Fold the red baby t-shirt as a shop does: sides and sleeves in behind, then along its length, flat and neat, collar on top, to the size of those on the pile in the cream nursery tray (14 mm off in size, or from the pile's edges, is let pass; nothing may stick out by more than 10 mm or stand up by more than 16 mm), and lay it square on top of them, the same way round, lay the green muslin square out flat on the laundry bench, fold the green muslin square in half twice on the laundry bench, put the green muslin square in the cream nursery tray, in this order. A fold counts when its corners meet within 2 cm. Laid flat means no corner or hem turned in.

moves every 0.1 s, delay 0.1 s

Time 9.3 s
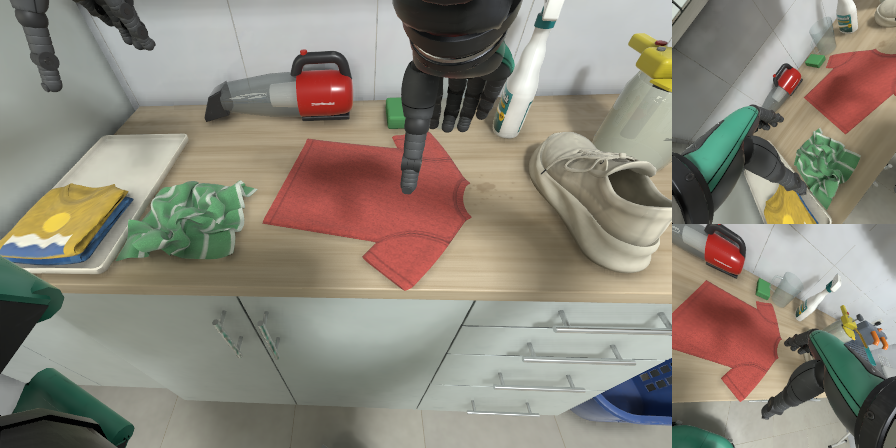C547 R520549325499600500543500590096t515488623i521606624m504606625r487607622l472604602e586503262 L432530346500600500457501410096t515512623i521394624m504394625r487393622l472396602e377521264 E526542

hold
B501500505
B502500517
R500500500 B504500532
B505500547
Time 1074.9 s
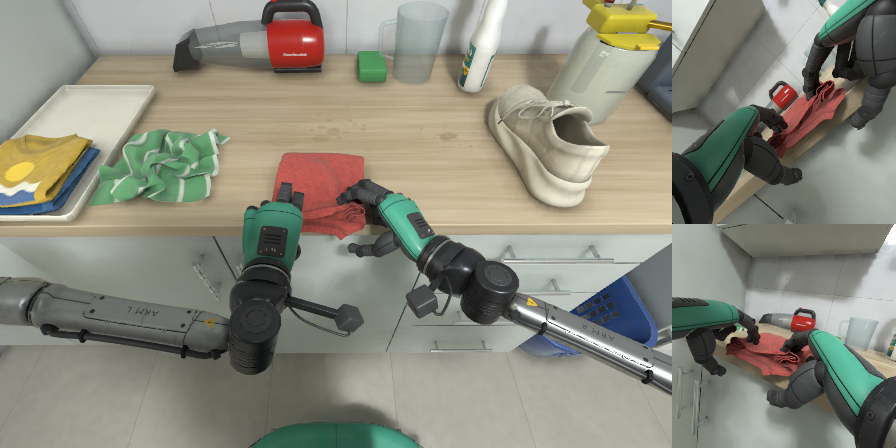C552 R506603332432563538484437576063t515509624i524586625m506587625r490540566l479539559e610577246 L480603332489574566489565425066t515494625i523412626m506414625r490460566l479461559e399561281 E500546

R500498501500500500500t500501500m500498500r500499500l500499500 L501498502499500500500t500497500i500504500
R499497501497500499500t500504500i500494500m500495500 L500497502496500501500t500492500i500504500m500505500
R499496502495500499500m500495500r500500501 L500496502494500501500t500497500i500504500
R500495502493500499500t500504500i500495500l501500500 L500495501492500501500t500497500i500505500m500504500
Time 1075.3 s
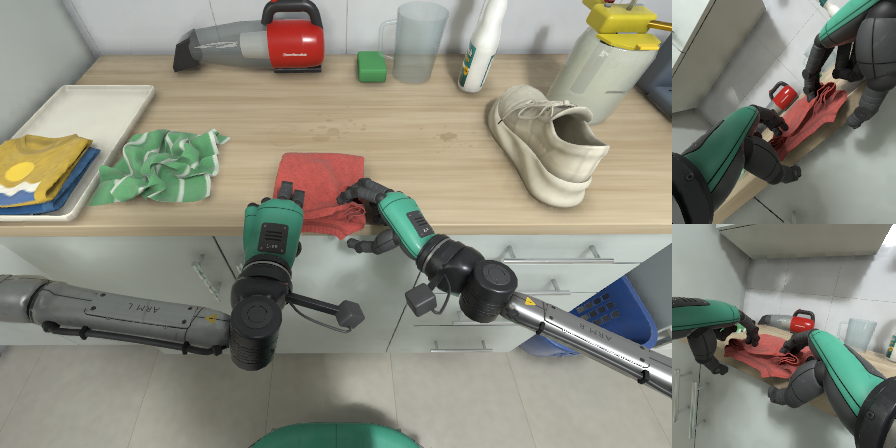C552 R506602333432563538485437576056t515513624i524583625m506584625r490540566l478539559e610577247 L480602333489575565488564424057t515490625i523417626m506419625r490460566l479461559e399561281 E500546

R500496502492500498500i500496500m500495500 L500495501491500502500t500497500i500505500m500503500
R500496502492500498500t500504500i500496500m500495500 L500495502491500502500i500505500m500504500e499490504
R500496501492500498500t500499500i501500500m500499500 L500496502491500502500t500496500i500505500
R500496501492500498500t500505500i500497500m500498500r500500499 L500496502490500502500t500496500i500505500m500503500
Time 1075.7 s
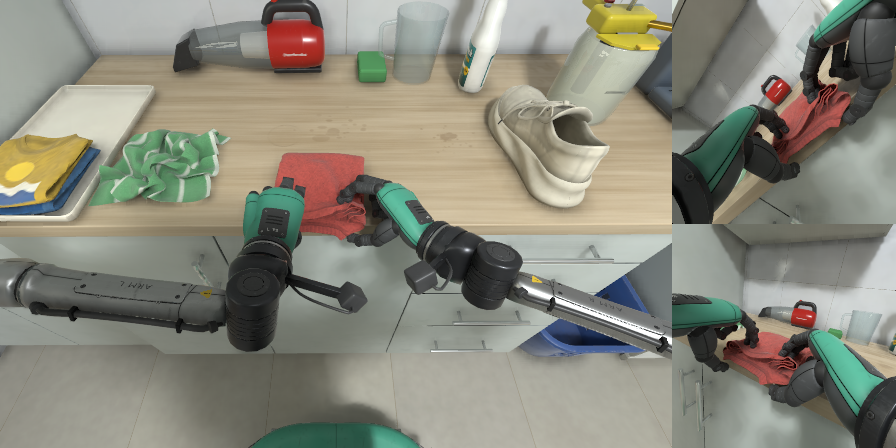C552 R505601334434568531484446583046t515517624i524577625m506578625r490540566l479539559e613569255 L480601333487583555487554417048t515486625i523422626m506424625r490460566l479461559e399558282 E500546

R501497502491500498500t500513498i499493499m500494499r500500497l500500498 L500496502490500501500t500495500
R500497502491500498500t501521496i499489499m500490498 L500496502490500501500t500495500i500503500m500503500
R500497501491500498500t501519495i499490498m500489497r500500497l501500497 L501496502489500502500t500496499i500503499r500500499
R500497501492500498500t501510497i500493499m500492498r500500497 L501497501491500502500t500489498i500508499m500507499r500500497l500500498
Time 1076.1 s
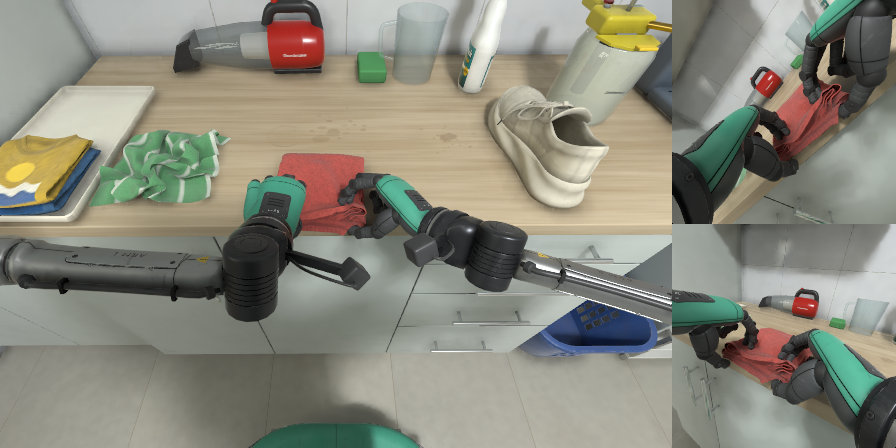C552 R505599334436573522483458589029t516528623i523571625m506574624r490540564l479539558e614563261 L480600333486590542486540409039t515481625i523426626m506427625r490460566l479461559e398555283 E500546

Rt499501500i500498500m500496500r500500497l501501497 Lt501482496i499511498m500510497
Rt499498501i500501501m500499501r500500497 Lt501486497i499508499m500508498r500500497l501500497
Rt499493503i500502501m500501502r500500497l500500498 Lt500494499i500505499r500500497
Rt499495502m500500501r499501498l500501499 Lt500502501i500503500m500501501r500500497l501500497
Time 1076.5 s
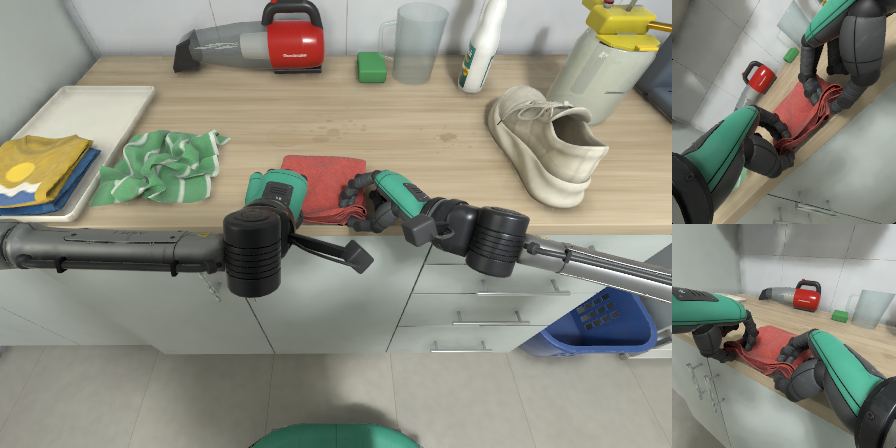C552 R505599334437576517482465592018t516534622i523566624m507568624r491540561l480540555e615560263 L480599333484592535486533407015t516466622i523435624m506436623r490460564l479461557e399554284 E500546

Rt499497501i501500500l499501499 Lt499505502i500501500m500500501r500500497
R500501500m500499500r499501500l500501501 Lr500500497l500500498
Rt500499500r500501502 Lt500503501i500501500r500499499l500499499
Rl501499502 Lt500502501
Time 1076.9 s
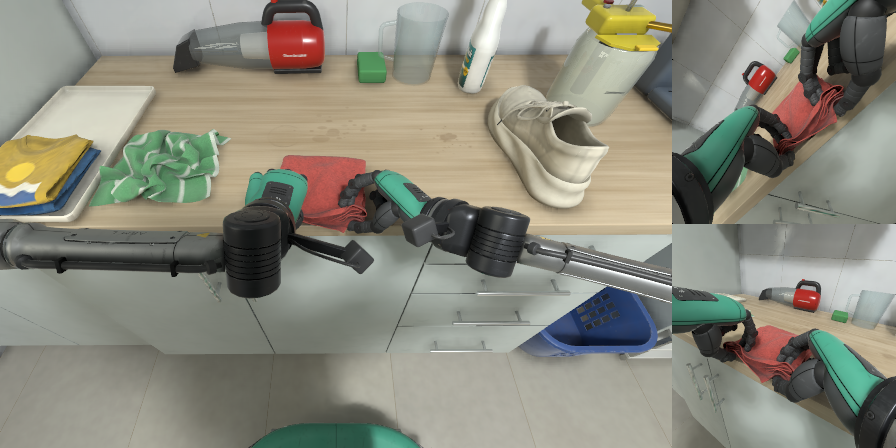C552 R506599334437576517482465592023t515529624i524566625m507568625r490541559l478540554e615560263 L480599333484592535486533407017t515469623i523436625m506437624r490460560l479461554e399554285 E500546

Ri500500501r500500502l500499502 L499501501t500502501m500500501r499499501l500500501
Rt500499501m499500501r500499502l500499502 Lr499499502l500500502
Rr500499502l500500502 Lr500500503l500501503
Rr500500502 Lm500501500
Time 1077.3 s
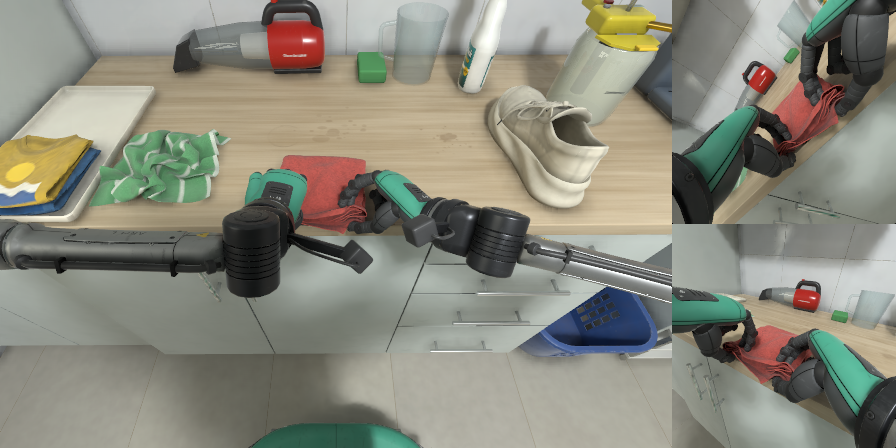C552 R506599334437576517482464592024t515528624i524566625m507568625r490541562l478540556e615560263 L480599334484592535486533407019t515471624i523436625m506437625r490459561l479460555e399554284 E500546

Ri500499500m500499500 Li500501501r500500502
Rt500501500 Ll500500501
Rr500500501l501500501
R500501500499500500500m500499500 L500500501499500500500i500501500r500500501
R499499501496500499500t500499500i500501500e500491508 L499500501496500501500t500501500i501500500m500499500l501500501
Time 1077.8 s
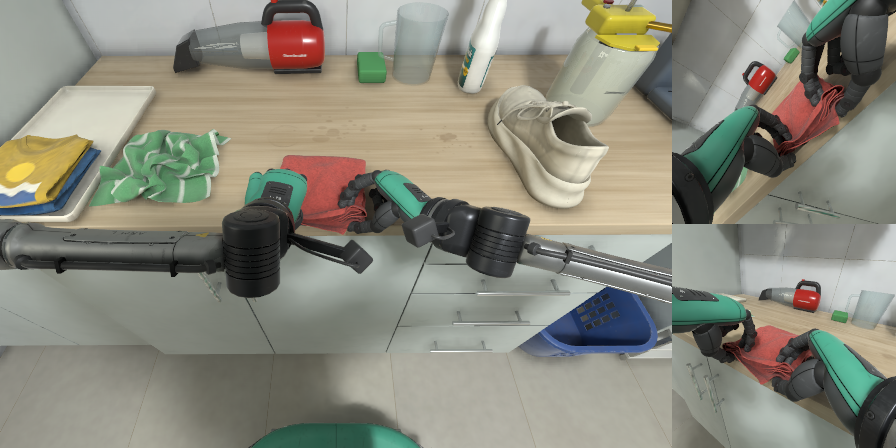C552 R506599334437576517482465592023t515528624i524566626m507568625r490541564l479540558e615560263 L480599334484592535486533407019t515471624i523437626m506438625r490459564l478461558e399554285 E500546

R499498502492500499500r500500501l500500501 L499499501494500501500i500499500m500498500r500500502
R499498503492500499500t500498500r500500502 L500499502494500501500i500498500m500497500l500500502
R499498503494500499500t500502500i500498500m500498500 L500499502496500501500t500497500i500501500m500500501
R499499503498500499500t500505499i499497499 L500499502499500500500t500493499i500504499m500503500
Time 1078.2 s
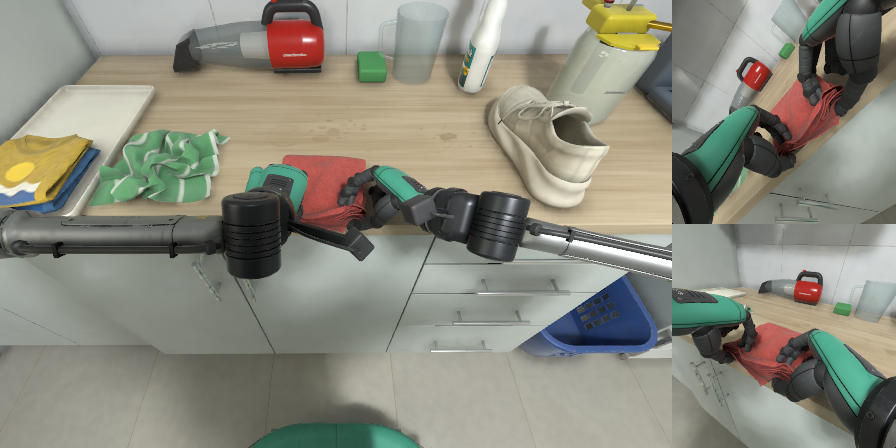C552 R505598334438578510482473595025t515527624i524566626m507567625r490541566l479540559e615555266 L480598334483595528485526404021t515472624i523436626m506436625r490459565l479461559e399552285 E500546

R499500503502500500500t501514496i499493498m499495498r500500498l500500498 L500499503502500499500t501485496i499508498m500507498r500500497l500500498
R499500503505500501500t502521493i499489497m499491497r500500497 L500500503505500499500t502479492i498512496m500511495l501500497e500499500
R499500503507499501500t502520493i499490497l501500497 L501501502507500499500t502481493i498511497
R500500502509500502500m500493498r500500497 L501500501509500499500t502487495r500500497l501499497
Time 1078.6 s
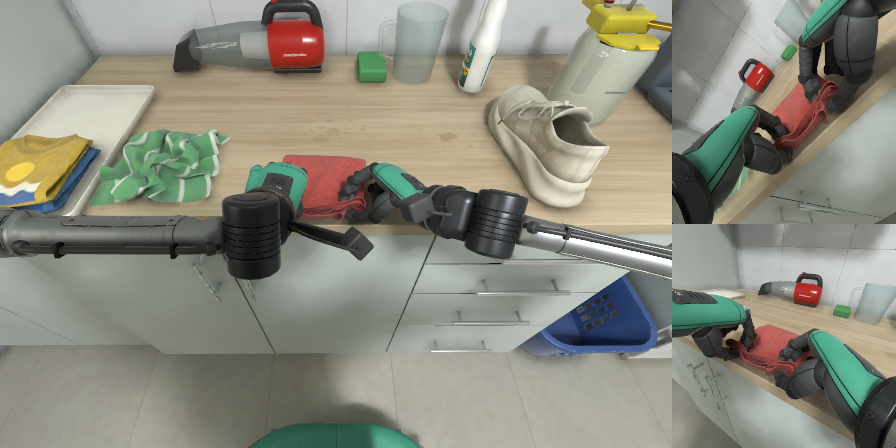C552 R505598336438577513481470593006t516539621i523560624m506562623r490541564l478540557e614556267 L480598335484593532486530406003t516460621i523442624m507442623r490459563l479461557e399552285 E500546

R500500502510500502500i499493498r500500497l501501498 L500501501510500498500
R499500502512500503500i499492498m500493498l500500498 L500501501511500498500t502486495i499509497m499507498r500500497l501499498
R499501501514500503500t501513495r500500497l500500498 L500501500512500498500m499508498r500500497l500500498
R499501500509500502500i498491497m499493497l500500498 L500501500508500499500t502485494i499510496m499508497l500500498
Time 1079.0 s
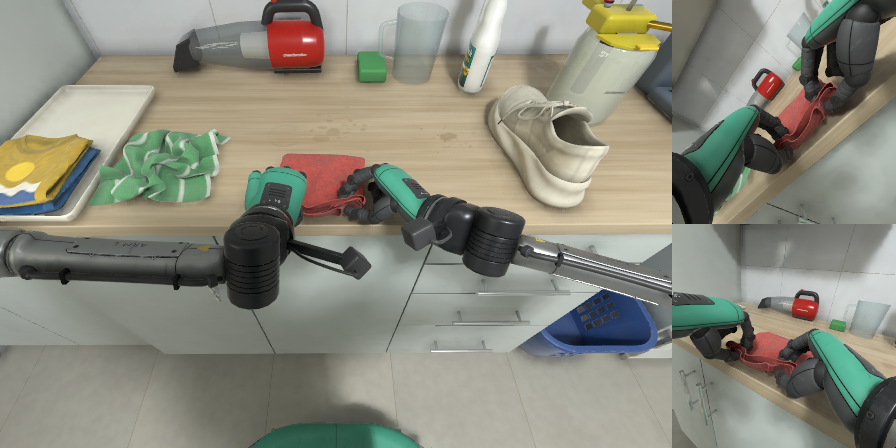C552 R505597337435572525482454587005t517540621i524560624m506561624r490540561l479540555e614562263 L480598336486587546486545412002t516460622i523442625m506442624r490459560l479460555e399554284 E500546

Rt501514495i498490497m499492497r500501497l500501498 Lm499509496r500499497l500500498
Rr500501497l500501498 Ll500499498
Rl500501498
R500500500501500500500t501515494r500501498 Lr499499499
Ri499489496l500501499 Ll500499499
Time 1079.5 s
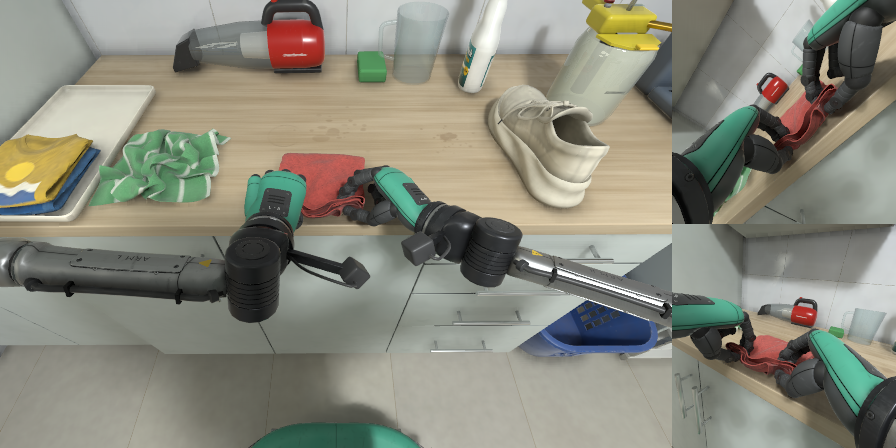C552 R505597337434570528483450585004t517540622i523560625m506560624r490541557l478541552e613566260 L480598336487585551487549414002t516460622i523443625m506443624r490459557l478459552e399556283 E500546

Rr499501499 Lr500499499
Rr499501499 Lr500499499
Rm500492496
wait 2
R500498501499500500500m500492497 L500497501
R500495501498500500500 L500495501
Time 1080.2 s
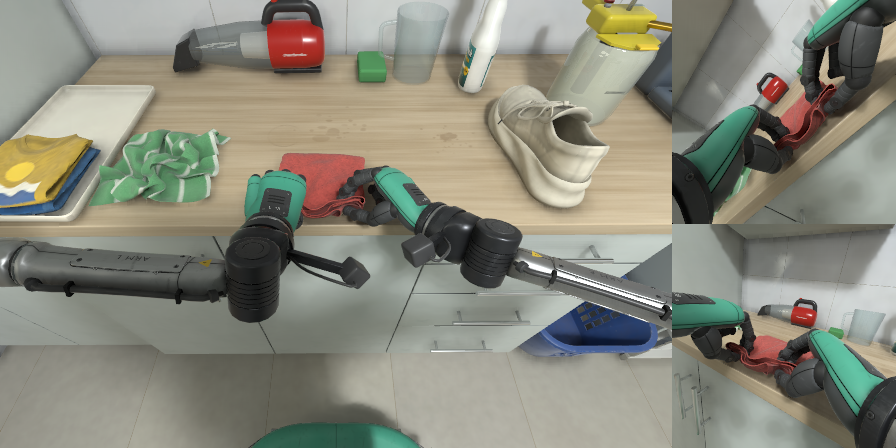C552 R505597337434570529483449584004t517540622i524559625m506560624r490543556l478542551e613566260 L480598336487585550487549414002t516460622i523443625m506443624r490457556l478458551e399556283 E500546

R501493502498500499500 L499493502
R501492502498500499500t500516494 L499492502499501500500
R500490503498499499500 L499490503
R500489503498499499500 L499489504e499491502
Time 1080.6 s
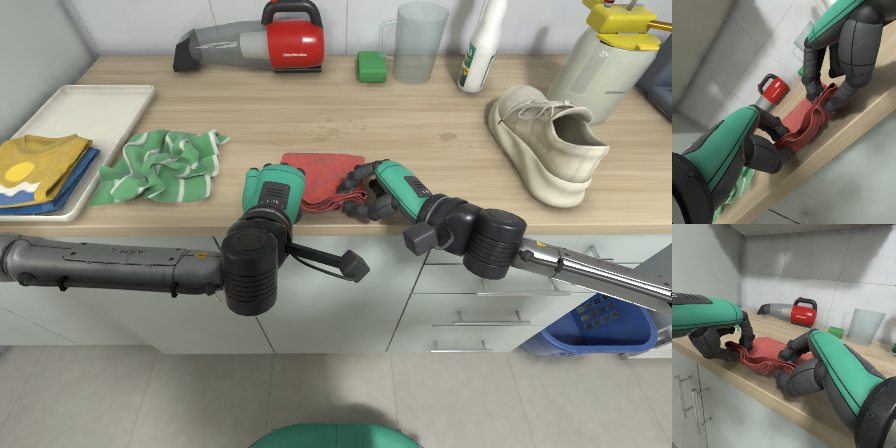C552 R505595338435571527483451586004t517540622i524559625m506560624r490543556l478542551e614563262 L480596337487586550486548414002t516460622i523443625m506443624r490457556l478458551e398554283 E500546

R500488504497500499500m499491496 L500488504499500500500
R501487505496500499500 L500487505499501500500
R501485507496500498500 L500485506498501500500t502484494
R501483508495500498500 L499483507497500501500
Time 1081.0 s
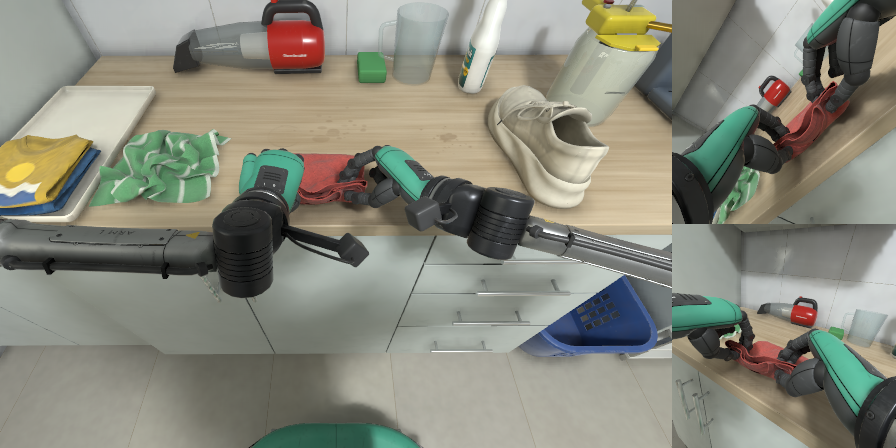C552 R505590340436573523481456588004t517540622i524559625m506560624r490543556l478542551e614558265 L480591339487586549486547413002t516460622i523443625m506443624r490457556l478458551e397551284 E500546

R500482510493500498500 L499482509497500501500
R501481512492500498500e498474516 L499481512496500501500i498511496
R501479512492500498500t501517493 L499480513496500501500
R500478512492500498500i498489496 L500479512496500501500
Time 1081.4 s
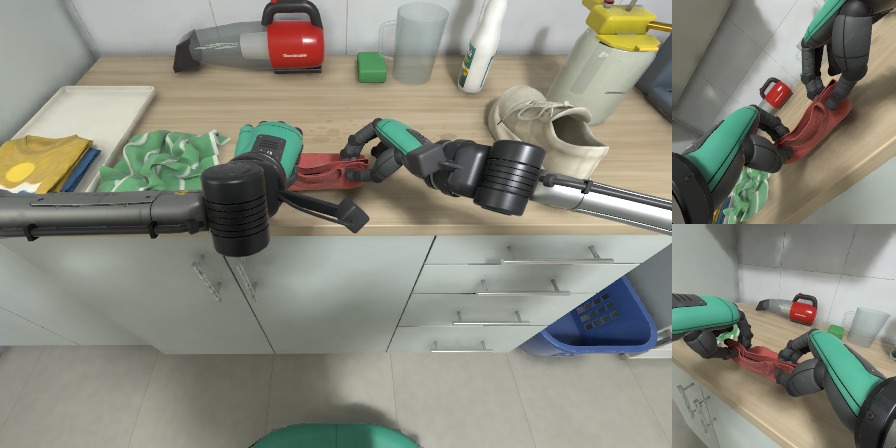C552 R505583344438577516480465592004t517540623i524559625m505559624r490543556l478542551e614549271 L479583343486589544485542411002t516460622i523443625m506443624r490457556l478458551e397547285 E500546

R500479510492500498500 L500480510496500501500m500509496e502487505
R501480509492500498500 L500480509496500500500e502486505
R500480507492500498500 L500481508496500500500
R500481507493500499500 L500482507495500501500t502483493
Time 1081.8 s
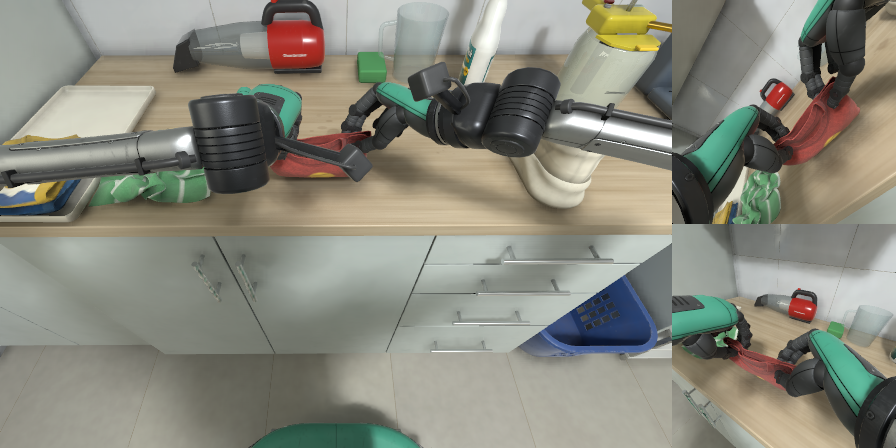C552 R506574348440580506479477595004t516540623i524559625m505559624r490543556l478542551e612540276 L479574347486591539485537408002t516460622i523443625m506443624r490457556l478458551e398541287 E500546

R500482506494500499500 L499483506495500501500i498511496
R500484505494500499500 L500484505496500501500
R500485504494500498500 L500486504496500501500
R500486503495500498500 L500487504496500501500
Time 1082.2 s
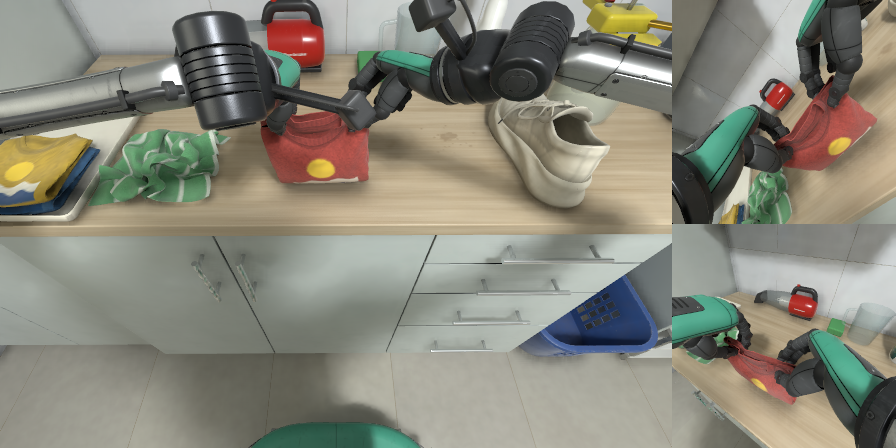C552 R505566350441581498479487597004t516540623i524559625m505559624r490543556l478542551e610535279 L479567350485593532484530406002t516460622i523443625m506443624r490457556l478458551e400538289 E500546

R500487503495500499500 L499488503497500501500i498511496
R500490502496500499500e496492504 L500490502497500501500
R500493501e498493502 L500494501
Lm499509496
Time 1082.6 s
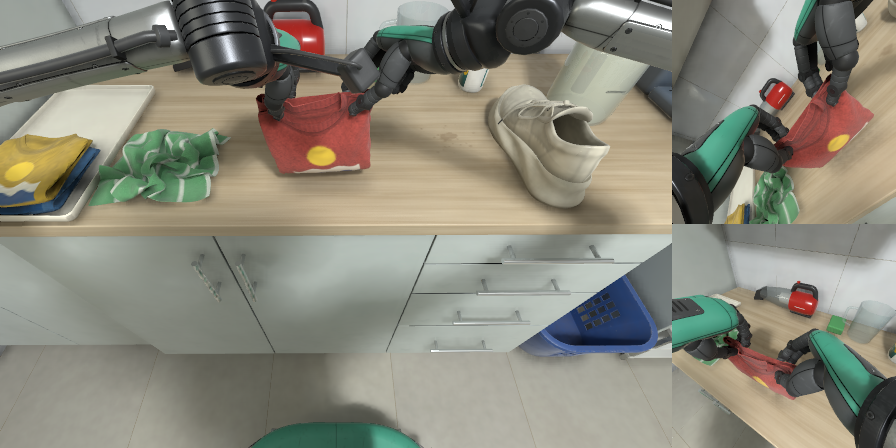C552 R505561351443582492479495598004t516540623i524559625m505559624r490543556l478542551e608532282 L479562351483595527484524404002t516460623i523443625m506443624r490457556l478458551e402535291 E500546

Li498511496
hold
hold
hold
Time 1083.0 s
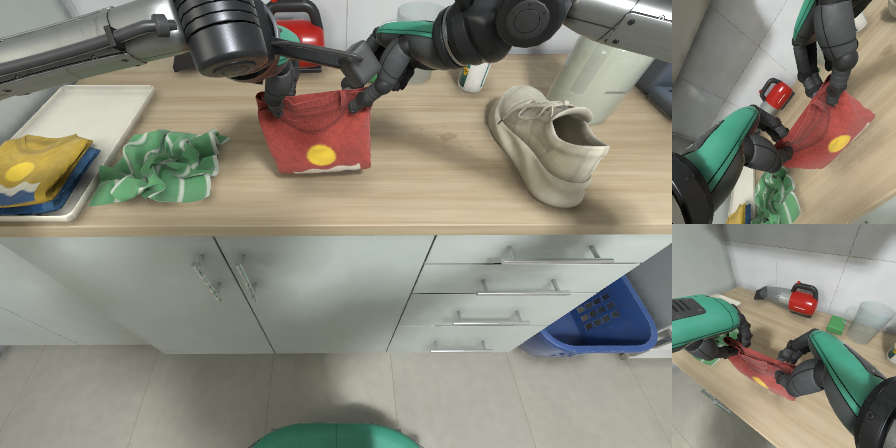C552 R505560351443582492479495598004t516540623i524559625m505559624r490543556l478542551e608531282 L479562351483595527484524404002t516460623i523443625m506444624r490457556l478458551e402535291 E500546

hold
hold
hold
R501501496499500500500 L500500496499500500500
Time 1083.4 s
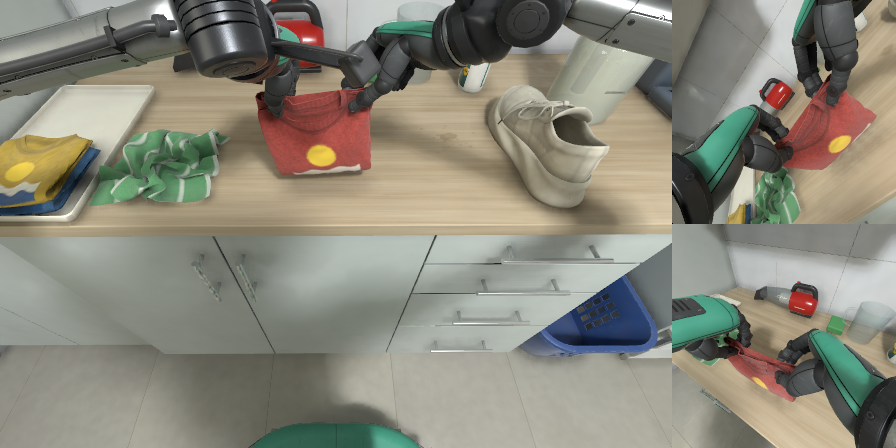C552 R505560351443582492479495598004t516540623i524559625m505559624r490543556l478542551e608531282 L479562351483595527484524404002t516460623i523443625m506444624r490457556l478458551e402535291 E500546

R500502491498500500500 L500501492
R500502489498500500500 L500502490498500500500
R500502489498500500500 L500503489497500501500
R500502489498500500500 L500503489497500501500i498511496
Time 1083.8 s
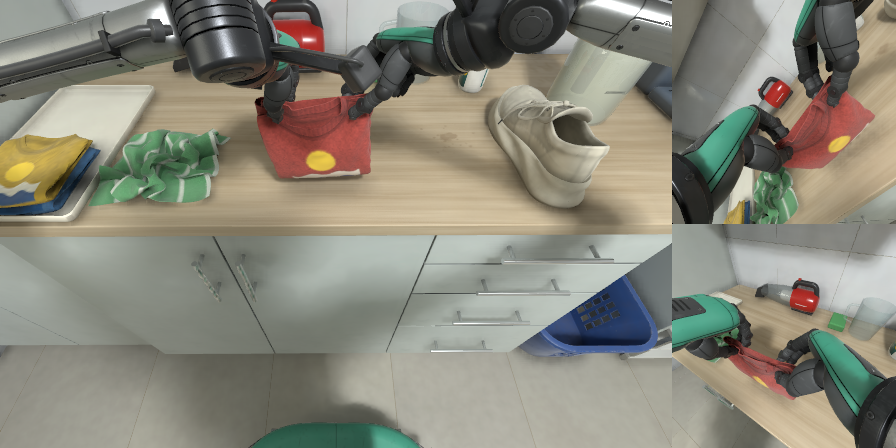C552 R505561348443582490479497598004t516540623i524559625m505559624r490543556l478542551e609531281 L479562348483595525484522404002t516460623i523444625m506444624r490457556l478458551e401535290 E500546

R500503489498500499500 L500504489
R500504490498500499500 L500504490497500500500
R500504491497500499500 L500504491496500501500m500509496
R501504493497500499500 L500504493497500501500
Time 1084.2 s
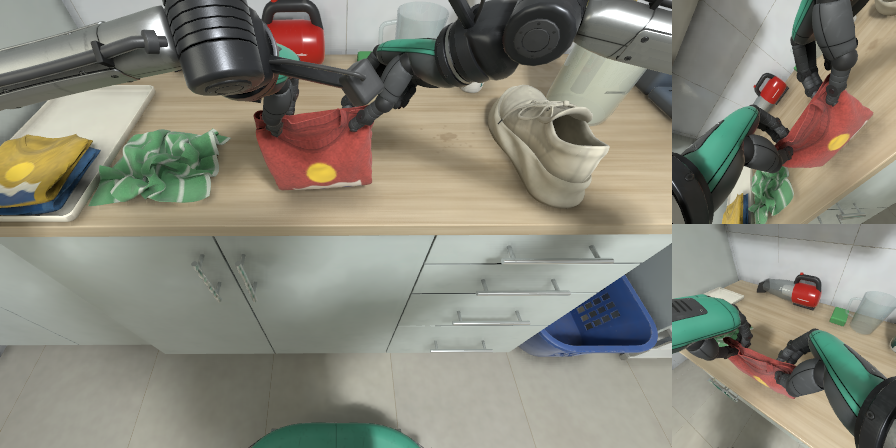C552 R505562344444582488479500598004t516540623i524559625m505559624r490543556l478542551e610531279 L479564343483596521484518403002t516460623i523444625m506444624r490457556l478458551e401536290 E500546

R500505495497500500500 L500505495497500501500t502482493i498511496e499498500
R500506498497500500500 L500506498497500501500
R500506500 L500506500497500500500
R500507501498500499500 L500507501497500500500i498512496
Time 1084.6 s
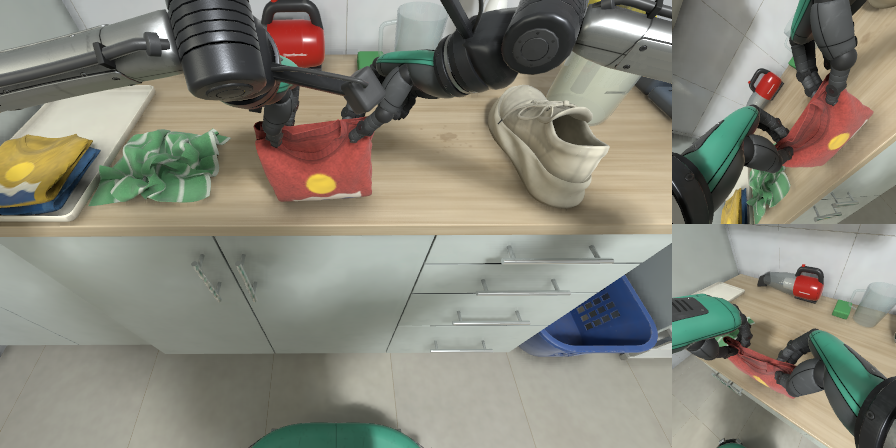C552 R506565341444582484479504598004t516539623i524559625m505559624r490543556l478542551e610532279 L479566341481597517483514402002t516461623i523444625m507444625r490457556l478458551e401535290 E500546

R500508501497500499500 L499508502498500500500t502481492m499510495
R500508502497500499500 L500509502498500501500
R500508503498500499500 L500508503497500501500i498512495
R500507503498500500500 L500507503497500501500
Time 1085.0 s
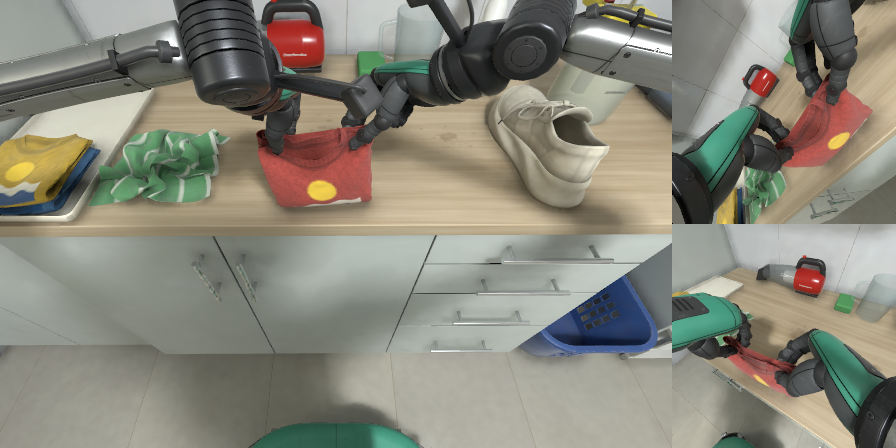C552 R506568342445582481479508597004t516539623i524559625m505559624r490543556l478542551e609533280 L479570342481597513483510402001t516461623i524444626m507444624r490457556l478458551e402537291 E500546

R500506504497500500500 L500507504497500500500
R500506507496500499500 L500506508497500500500t501480492
R500505511496500499500 L500505511496500501500
R500504515496500499500e491498509 L500504515496500501500
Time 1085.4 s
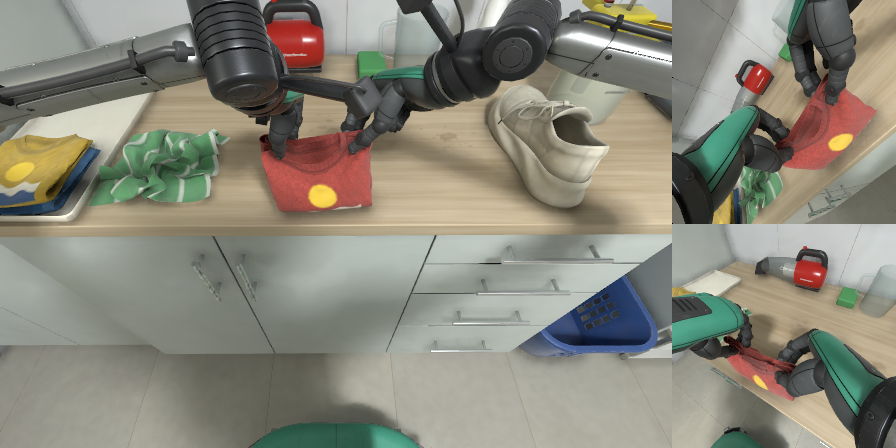C552 R505571344446581478479513597004t516539623i524559625m505559624r490543556l478542551e607534282 L479573344481598508483505402001t516461623i524445625m507444624r490457556l478458551e403538291 E500546

R501504518496500499500e488498511 L500504517496500501500
R500504518496500499500e488500511 L500504517496500501500
R500505517496500499500 L500505517496500500500
R500506516497500499500 L499505515497500500500
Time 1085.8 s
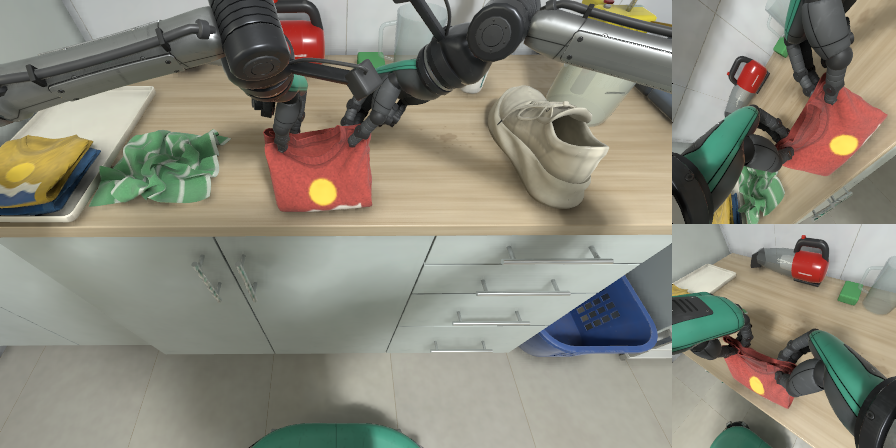C552 R505573351447580472479519596004t515539623i524558625m505559624r490543556l478542551e603534287 L479575350479598501483498401001t516461623i524445625m507444625r490457556l478458551e406538294 E500546

R500506514497500499500i498489497 L500505513497500501500
R500506512497500499500 L500506513497500501500
R500506512497501499500 L500507512497500500500
R501507513497501499500t502519492i498489496m500491496 L500507511497500500500
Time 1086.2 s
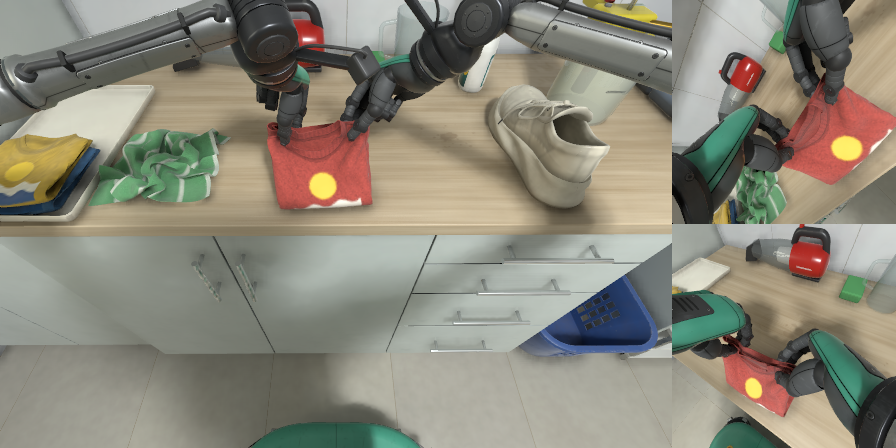C552 R505576357448579468479525595004t515539623i524558625m505559624r490543556l478542551e598535290 L479578357478597496483492402001t516461623i524445625m507444624r490457556l478458551e410539295 E500546

R500508512497500499500 L500507511497500501500e506498503
R500508511497500499500 L500508511497500501500
R500508510497500499500 L500508510498500501500
R500509509497500500500 L500508509498500500500
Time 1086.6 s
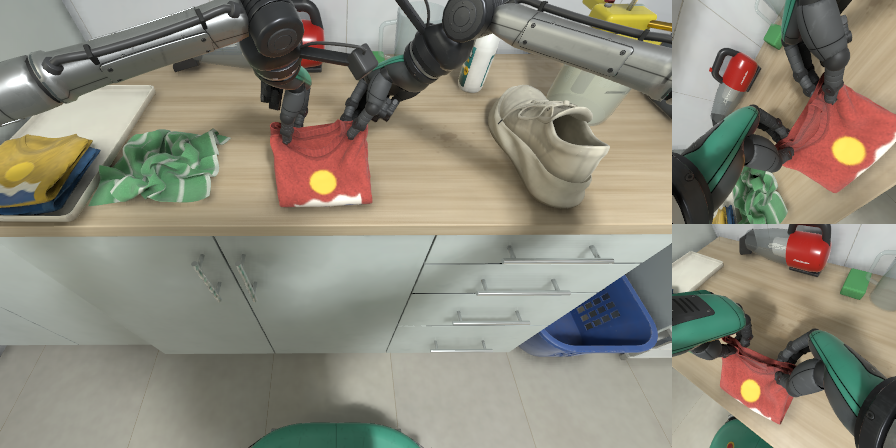C552 R505580362449578464480530593004t515539623i523557625m506558624r490543556l478542551e593537293 L479581361477597491484487402001t516461623i524445625m507445624r490457556l478458551e413539297 E500546

R500509509498500500500 L499508509498500500500
R500510508498500499500 L500509508498500500500
R500510508498500499500 L500510508498500501500
R501510507498501499500 L500510507498500501500
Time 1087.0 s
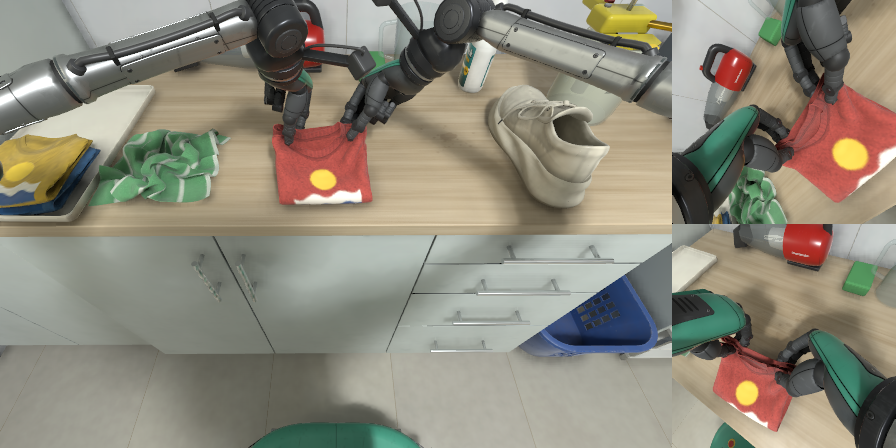C552 R505584366450577461479534592004t515539623i523557625m506558624r490543556l478542551e589539296 L479585365477597487484483403001t516461623i524445625m507445624r490457556l478458551e416540298 E500546

R500509506498501499500 L500510506498500500500
R501509505498500499500 L500509505498500500500
R500508504498500500500 L500507504498500501500
R500507503498500500500 L500507503
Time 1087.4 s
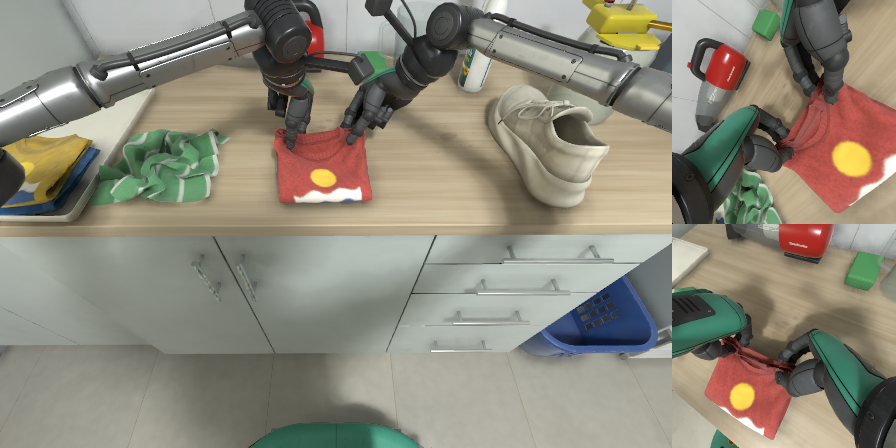C552 R505588369451576458480537591004t515539623i523557625m506558624r490543556l478542551e585541298 L479589368476596484484480403001t516461623i524445625m507445624r490457556l478458551e419541299 E500546

R500507502 L500507502499500500500
R500506502499500499500 L500506501499500500500
R500505501 L500505501499500500500
R500504501499500500500 L500504501499500500500
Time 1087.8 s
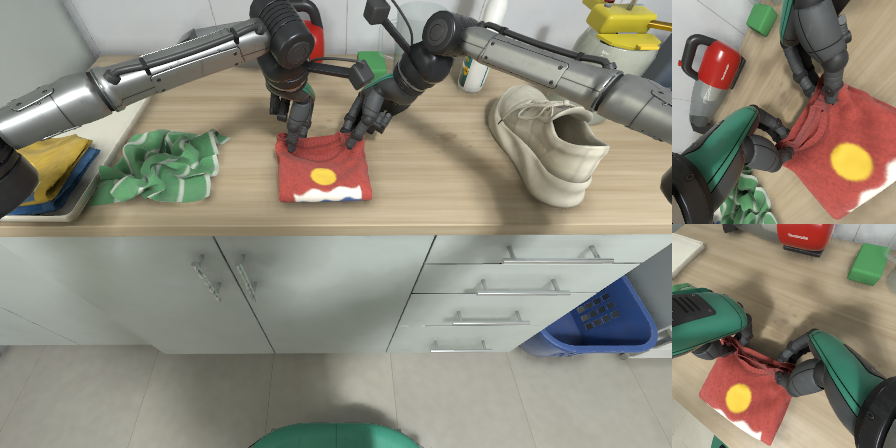C552 R505591370451575456480539590004t515539623i523557625m506558624r490543556l478542551e582542298 L479592369476595482484478404001t516461623i524445625m507445624r490457556l478458551e421542300 E500546

R500504501499500500500 L500504501499500500500
R500503500 L500504501499501500500
R500503500 L500503500
R501502500
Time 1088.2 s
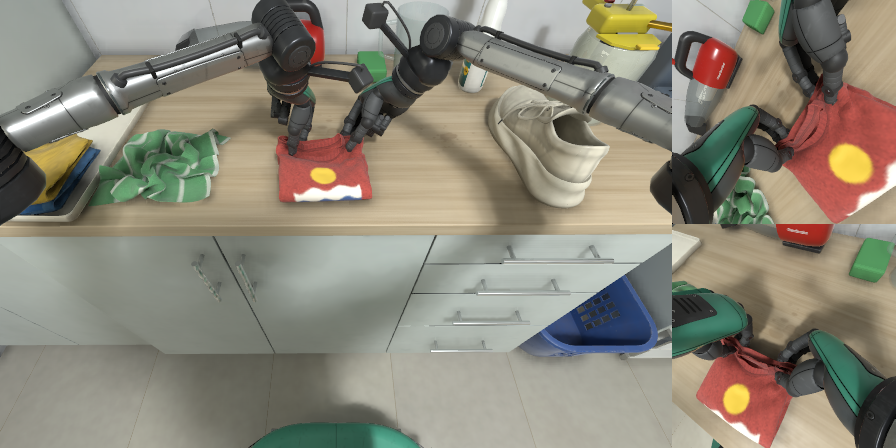C552 R505593370451575455480540589004t515539623i523557625m506558624r490543556l478542551e581543299 L479595370476595480484476404001t516461623i524445625m507445624r490457556l478458551e422543300 E500546

R501501500499500500500
hold
hold
hold
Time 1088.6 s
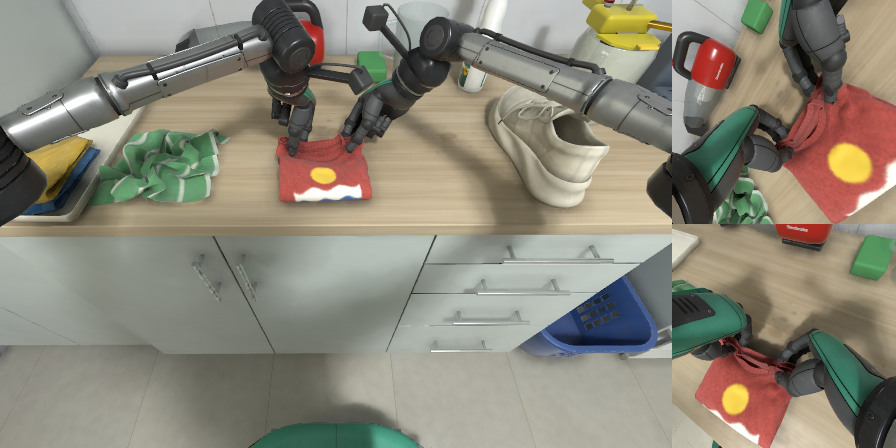C552 R505594370451574455480541589004t515539623i523557625m506558624r490543556l478542551e581543299 L479595370476595480483476404001t516461623i524445625m507445624r490457556l478458551e422543300 E500546

hold
hold
hold
L500499499
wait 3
R500501501t502518493i498490496m500492497r500500501l500500501 L499501503496498495500t501482493i497510496m499509496r500500501l500500501
R500503503501501500500t501508497i499496498m500497499r500499504l501498502 L498502505492497490500t500490497i498504498m499504498r500501504
